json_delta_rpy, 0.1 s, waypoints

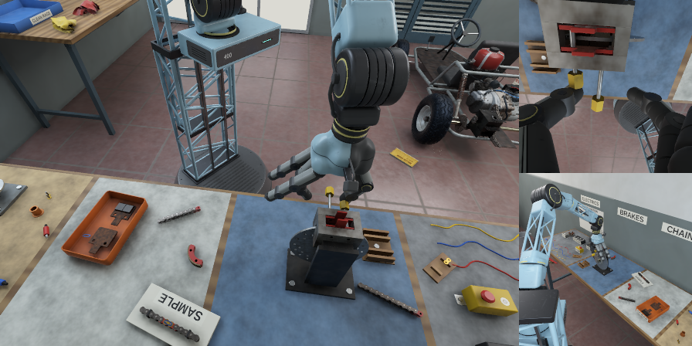R 761 -290 214, 0 1 -100, -80 -60 -1, 61, tips 0 -43 175, 30 124 158, 0 41 178, -30 123 158. Camera 891 -667 676, -45 51 -74, 72 69 3

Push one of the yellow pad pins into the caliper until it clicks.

{"arm": {"position": {"x": 7.6, "y": -12.8, "z": 0.6}, "rotation": {"roll": -0.2, "pitch": -0.1, "yaw": -0.9}, "grip": 0.39, "thumb": {"thumb_x": 0.0, "thumb_y": 1.3, "thumb_z": -0.2}, "index": {"index_x": 0.0, "index_y": 1.4, "index_z": -0.7}, "middle": {"middle_x": 0.0, "middle_y": 0.1, "middle_z": -0.1}, "ring": {"ring_x": 0.0, "ring_y": 1.5, "ring_z": -0.7}}}
